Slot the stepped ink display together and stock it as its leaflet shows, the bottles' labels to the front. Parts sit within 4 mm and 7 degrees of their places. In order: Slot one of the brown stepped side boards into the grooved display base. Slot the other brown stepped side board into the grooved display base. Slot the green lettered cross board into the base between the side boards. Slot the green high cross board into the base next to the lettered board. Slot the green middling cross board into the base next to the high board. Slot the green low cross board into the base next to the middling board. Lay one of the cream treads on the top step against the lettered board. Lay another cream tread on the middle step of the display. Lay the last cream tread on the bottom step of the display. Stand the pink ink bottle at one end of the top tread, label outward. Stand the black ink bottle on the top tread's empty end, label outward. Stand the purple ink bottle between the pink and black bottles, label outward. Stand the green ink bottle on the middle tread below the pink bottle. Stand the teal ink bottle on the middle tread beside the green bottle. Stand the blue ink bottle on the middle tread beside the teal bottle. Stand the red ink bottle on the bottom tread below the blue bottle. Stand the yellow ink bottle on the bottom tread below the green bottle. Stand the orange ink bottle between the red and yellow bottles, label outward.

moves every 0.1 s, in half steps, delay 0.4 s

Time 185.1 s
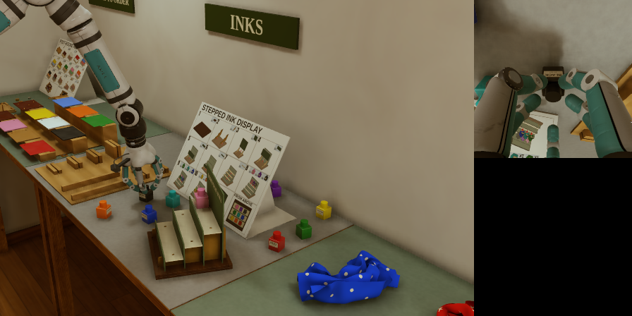C523 R430675614509599514495486599060t500475647i523492647m515520646r462553646l477492647e376525587

Ri496501500m496495500l506502499
hold
Rm497497500l504501499
R499498498i497501499m496495499l506502498
Ri496502498m495493498l509503497
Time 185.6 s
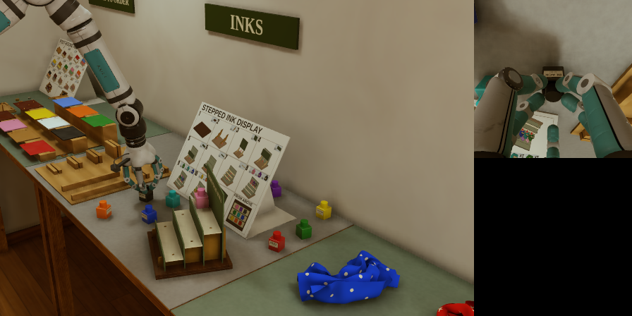C523 R430675614509599514495486599057t500475647i518494647m511515647r462553646l482494647e376525587

Ri495502497m494492496l509504496
Ri494503497m494491494l510505495
Ri494503497m495493495l512506493
Ri493503497m496495496
R499498498
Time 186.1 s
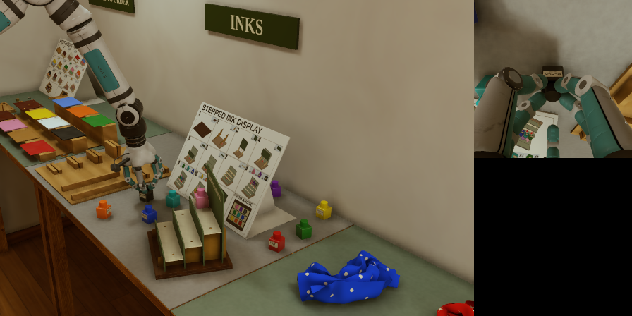C523 R430675614509599514495486599055t500475647i516494647m509513648r462553646l484494648e376525587

R497490497
R497478497
R497464497
R499456498
